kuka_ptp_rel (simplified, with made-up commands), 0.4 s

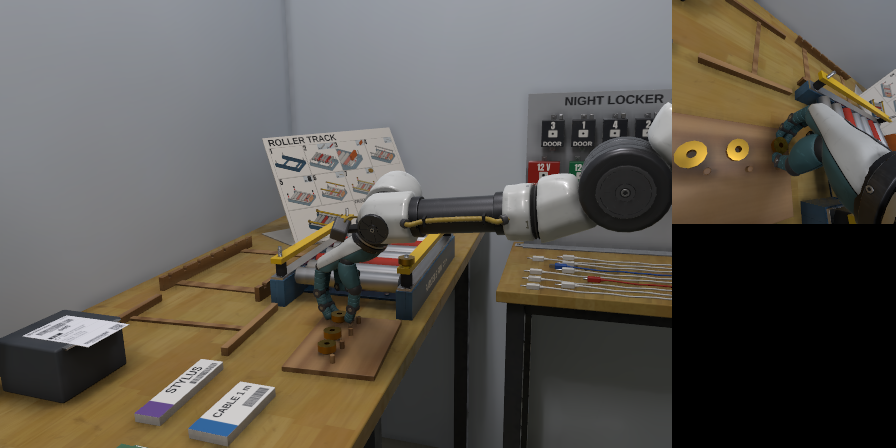R joints 40 5 45 -10 -50 23, 644 -315 24, 0 0 -100, 93 -36 0, 22, tips 15 28 125, 24 65 126, 7 64 126, -10 40 66, -22 39 59. Torso joints 409. Base. Camera 310 523 380, 36 -91 -22, -93 -36 -4

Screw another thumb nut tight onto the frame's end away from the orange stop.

GRIP(4.5)
SET_thumb({thumb_x 1.8, thumb_y 14.0, thumb_z -5.3})
SET_index({index_x -0.6, index_y -5.4, index_z -2.1})
SET_middle({middle_x -0.9, middle_y -7.3, middle_z -3.5})
SET_ring({ring_x 0.0, ring_y 0.1, ring_z -3.0})
SET_little({little_x 0.4, little_y 0.4, little_z -3.2})
